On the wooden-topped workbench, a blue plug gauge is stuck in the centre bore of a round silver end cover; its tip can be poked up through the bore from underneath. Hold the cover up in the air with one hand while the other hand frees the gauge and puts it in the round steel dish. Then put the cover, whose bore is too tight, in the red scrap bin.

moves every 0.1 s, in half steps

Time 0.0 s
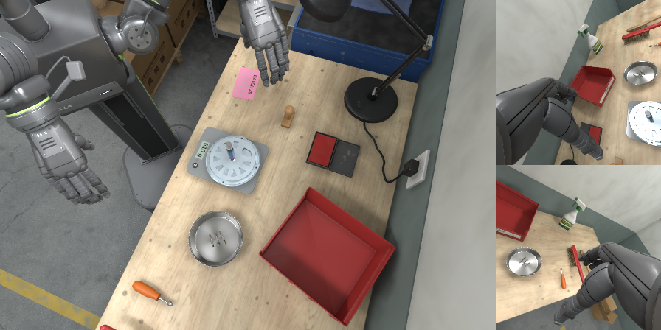C569 R428618293500600500540500408080t513490603i518589604m503590605r489590602l476588586e342577326 L499616346500600500460500592081t513510603i518411604m503410605r489410602l476412586e469596435

R496498501 L496498501
Rt506503501i500503499m500501500
Rt531522501i501508497m500508499r500503499
Rt548548489i503521488m500521494r499511496l498504498
Rt542569472i504526481m500528489r497523487l495508494
Rt509574461i504522481m500525486r496526483l492513488
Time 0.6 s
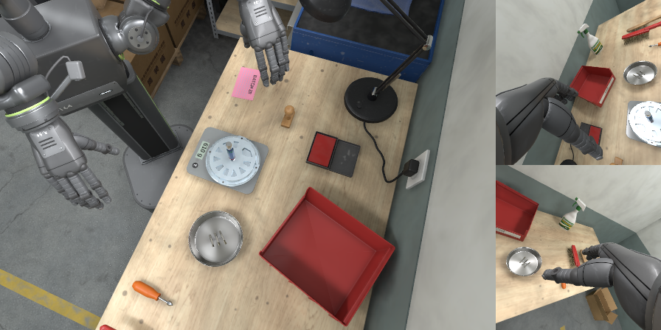C569 R428618293500600500540500408063t562533594i520608594m503610600r488602597l474591584e342577326 L499616346500600500460500592081t513510603i518411604m503410605r489410602l476412586e469596435

Rt488552469i502512488m500518487l492512488
Ri501505495m501508493r498509492l495506494
Rt491508496i500499500m501502498l498503497
Rt497503499i499485509m500490507r500497502l499503497
Rt501499502i498465510m500470512r502480512l501493504
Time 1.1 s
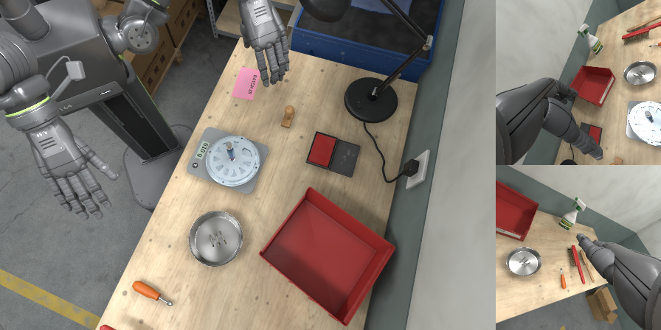C569 R428618293500600500540500408021t551585564i522613589m504624591r485620584l467601575e342577326 L499616346500600500460500592081t513510603i518411604m503410605r489410602l476412586e469596435

Rt501498502i498458501m500454507r503460511l503475509
Rt500498502i498468494m500458497r503458503l505463504
Rt501498502r502469495l504469497
Rt503498500i500495497m500491496
Rt503498501m500497498r500493497
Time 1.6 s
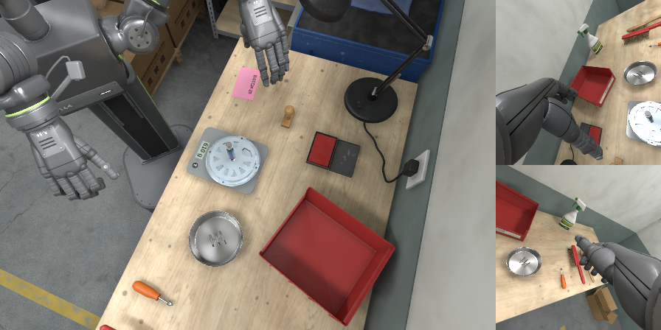C569 R428618293500600500540500408000t552582567i519568589m504572594r489569591l473560579e342577326 L499616346500600500460500592081t513510603i518411604m503410605r489410602l476412586e469596435

Ri500498499m500497499r500495497l501496497 Lm500501500r500501500
R499504503503498497500i500495496m500494496r500493495l501494494 L500502500502504493500t500494501i500506501m500506500r500506500l500504502
R504510505506496493500i500495496m500494496 L503506497503510486500t500489501i500511501m500512500r500512500l500509504
R509520507512494487500i500499500m500499500r500499500l500499500 L508512493505518474500t500488501i500513501m500512500r500512500
R516530509520490479500r500502502 L513516489506522467500t500488500i500511500m500512500r500512500l500505503
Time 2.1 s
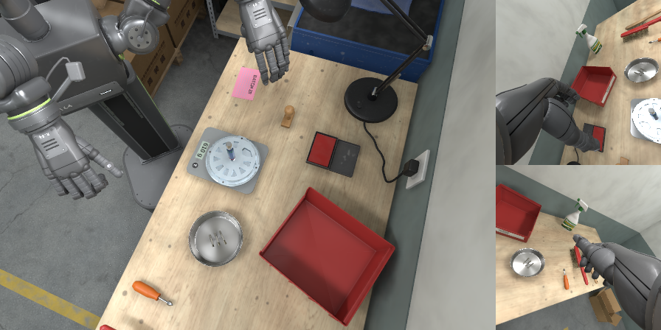C569 R429620294503600503542502409000t554581567i519563585m504566590r489561586l474554574e342578324 L501617345507600501464501593066t513500605i518422606m503421605r490421602l476420589e469596435

R522540511525488475500e481530441 L514518486509526462500t500489500i500510500m500511500r500511500l501507502
R523542510528486472500e480538433 L515516483508528460500t500493500i500502500m500502500r500505500l501507502
R526544511529486471500 L515516483509528458500t501477497i500511499m500506499r500504500l500508501
R526544511529486469500 L513514484507528458500t500499500i500501500m500501500
R527544513529486469500 L514514486506528457500t501483497i500511499m500508499
